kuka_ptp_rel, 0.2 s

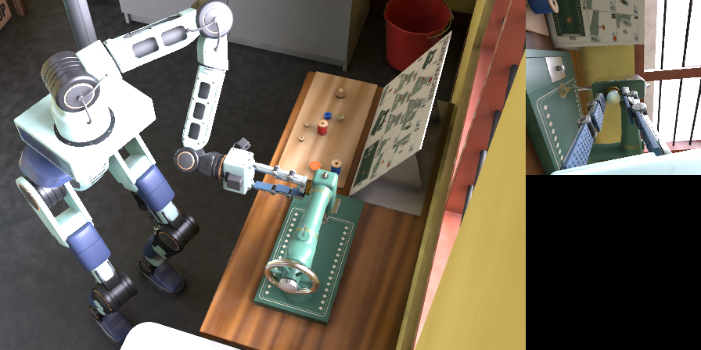R joints -71 79 -32 132 -145 93 122, 514 233 140, 93 37 0, -6 17 98, 34. Torso joints 360. Base. Camera 1134 -585 1547, -40 45 -80, 76 65 -2

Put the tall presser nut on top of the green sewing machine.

PTP_REL {A1 -0.50, A2 -0.37, A3 1.90, A4 2.23, A5 1.77, A6 1.61, A7 0.64}
GRIP(31.0)
